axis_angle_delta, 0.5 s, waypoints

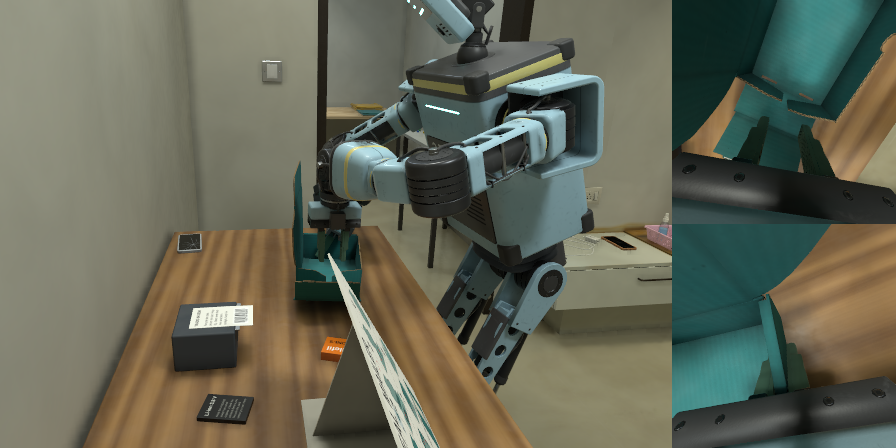R 395 -159 802, 47 -13 -88, -28 -96 -1, 9. L 433 90 897, 3 -1 -100, -100 8 -3, 38. Base. Camera 718 1097 1333, -26 -91 -33, -96 27 2

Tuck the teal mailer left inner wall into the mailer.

right position: 0.1 0.0 -0.2; rotation: -0.12 -0.98 -0.13 1.0; gripper: 0.7
left position: 3.0 8.1 1.5; rotation: -0.13 -0.11 0.99 47.3; gripper: 5.0
base: 0.0 0.0 0.0
